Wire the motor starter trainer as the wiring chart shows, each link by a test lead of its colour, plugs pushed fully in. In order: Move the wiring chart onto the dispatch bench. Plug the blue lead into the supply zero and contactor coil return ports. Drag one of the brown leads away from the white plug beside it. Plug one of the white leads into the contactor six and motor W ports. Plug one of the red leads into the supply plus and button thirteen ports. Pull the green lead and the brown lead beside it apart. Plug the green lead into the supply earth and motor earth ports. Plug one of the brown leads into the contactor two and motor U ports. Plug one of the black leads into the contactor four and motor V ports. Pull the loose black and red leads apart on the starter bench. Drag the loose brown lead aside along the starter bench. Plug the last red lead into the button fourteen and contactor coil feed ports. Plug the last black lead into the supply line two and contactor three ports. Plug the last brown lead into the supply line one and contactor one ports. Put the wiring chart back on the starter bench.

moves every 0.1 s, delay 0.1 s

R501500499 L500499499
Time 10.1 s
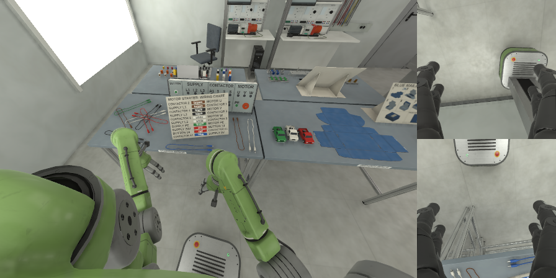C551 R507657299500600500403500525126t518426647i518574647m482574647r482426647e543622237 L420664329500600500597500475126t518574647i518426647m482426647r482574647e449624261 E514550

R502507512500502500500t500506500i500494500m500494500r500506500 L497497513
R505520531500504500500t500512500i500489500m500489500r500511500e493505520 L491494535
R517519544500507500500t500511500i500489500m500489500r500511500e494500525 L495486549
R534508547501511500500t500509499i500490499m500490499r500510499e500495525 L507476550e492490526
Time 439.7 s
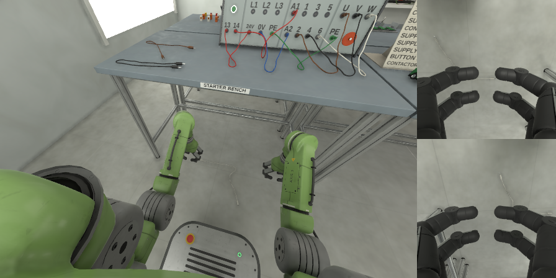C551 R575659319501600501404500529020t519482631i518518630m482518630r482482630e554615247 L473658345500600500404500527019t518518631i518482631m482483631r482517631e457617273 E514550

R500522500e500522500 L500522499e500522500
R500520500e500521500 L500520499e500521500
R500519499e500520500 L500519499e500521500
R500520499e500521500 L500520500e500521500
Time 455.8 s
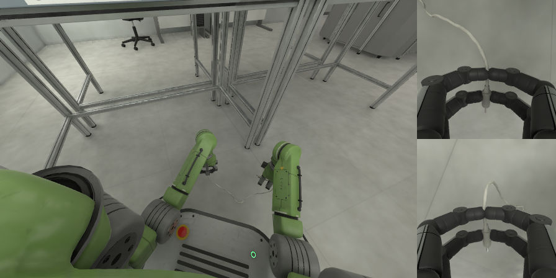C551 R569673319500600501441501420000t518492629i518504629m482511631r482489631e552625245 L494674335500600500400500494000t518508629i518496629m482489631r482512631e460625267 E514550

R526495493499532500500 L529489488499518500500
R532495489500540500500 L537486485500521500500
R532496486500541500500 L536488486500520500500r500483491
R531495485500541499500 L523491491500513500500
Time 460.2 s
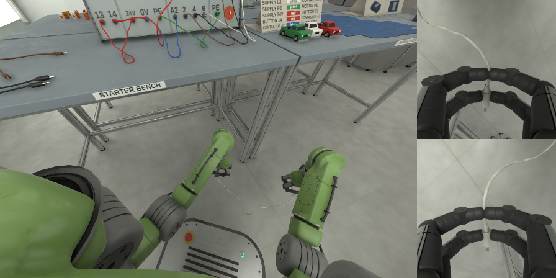C551 R595667307500600500403500525000t518493629i518504629m482511632r482489632e557627243 L510667329500600499403500525000t518507629i518496629m482489631r482511631e465623269 E514550

R500477500e500478501 L500478500e500479500
R500477499e500478501 L500478499e500479500
R499478499e500479500 L500478500e500479500
R499478499e500479501 L499478500e500479500
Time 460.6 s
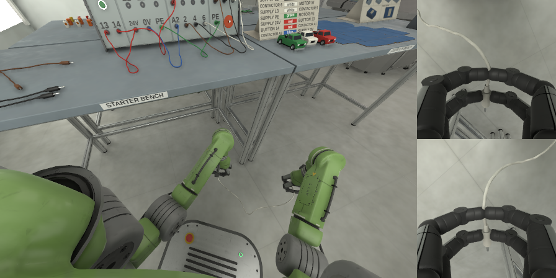C551 R595667307500600500403500525000t518493629i518504629m482511632r482489632e557627244 L510667329500600499403500525000t518507629i518496629m482489631r482511631e465622269 E514550

R500478500e501479501 L499478500e500479500
R500479500e501479501 L500479499e500479500
R500479500e500479501 L500479499e500479500
R499478499e500479501 L500478500e500479500
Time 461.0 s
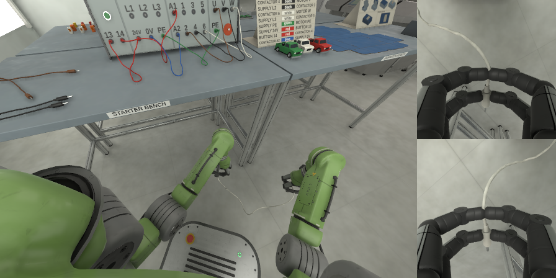C551 R595667307500600500403500525000t518493629i518504629m482511631r482489632e557627243 L510667329500600499403500525000t518507629i518496629m482489631r482511631e465622269 E514550

R499478499e500479501 L499478500e500479500
R500478500e500479501 L499479500e500479500
R500479500e501479501 L500480499e500480500
R500480499e500480501 L500480499e500481500
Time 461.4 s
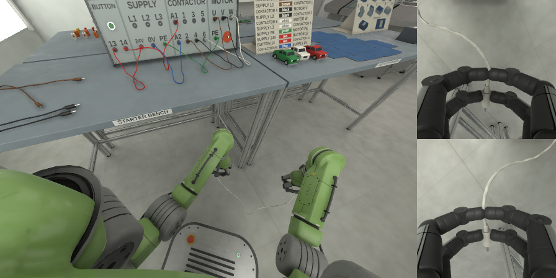C551 R595667307500600500403500525000t518493629i518504629m482511631r482489632e557627243 L510667329500600499403500525000t518507629i518496629m482489631r482511631e465622269 E514550

R500480499e500480501 L500480499e500481500
R500479500e500480501 L499479500e500480500
R499479500e500480501 L499480500e500480500
R499480499e500480501 L499480500e500481500
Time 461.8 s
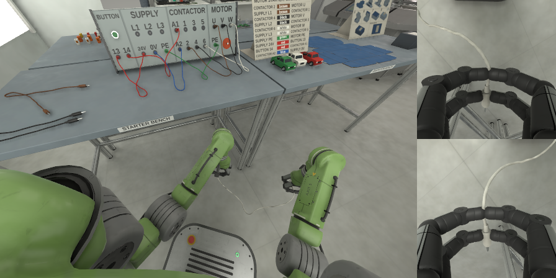C551 R595667307500600500403500525000t518493629i518504629m482511631r482489632e557627243 L510666329500600500403500525000t518507629i518496629m482489631r482511631e465622269 E514550

R499480499e500481501 L500481499e500481500
R500480499e501481501 L500480499e500481500
R500482500e501482501 L500482499e500482500
R500485500e500484501 L499485500e500484500
